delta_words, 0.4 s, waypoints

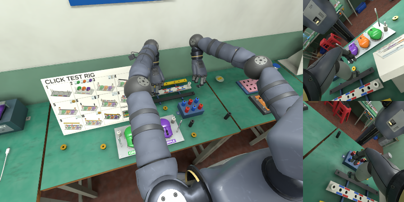R 295 603 609, 0 100 -1, 28 0 -96, 32, tips 15 23 124, 24 71 126, 6 71 125, -10 40 66, -22 39 60. L 32 602 532, 0 100 -1, -28 1 96, 32, tips 15 -23 125, 23 -70 125, 6 -70 125, -10 -41 66, -22 -39 59. Base. Camera 742, 4 79 61, 100 -5 0

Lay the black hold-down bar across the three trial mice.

R left 1 up 3 near 2 tipaway 0 open 1m500500500r500500500l500500499 L up 3 near 1 tipaway 0 close 1t500500500i500500500m500500500r500500499l501500500 B516500509
